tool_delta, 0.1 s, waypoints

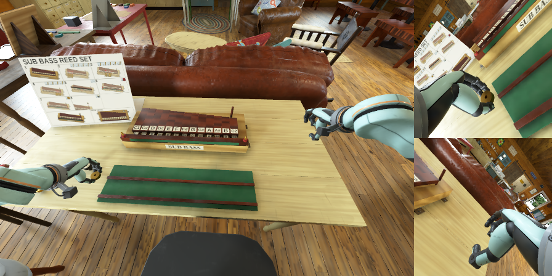R 332 369 318, 1 99 10, 6 -10 99, 29, tips 13 11 91, 13 67 91, 5 37 62. L -387 464 199, 0 100 0, 2 0 -100, 19, tips 13 -23 104, 21 -55 106, 5 -54 105. Base. Camera 1330, -1 79 61, 100 1 0

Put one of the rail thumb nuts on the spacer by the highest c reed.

R500501500500500500499t500500500i500500500m500500500 L560458480500500500485t502484495i498509497m500508497 B500500500
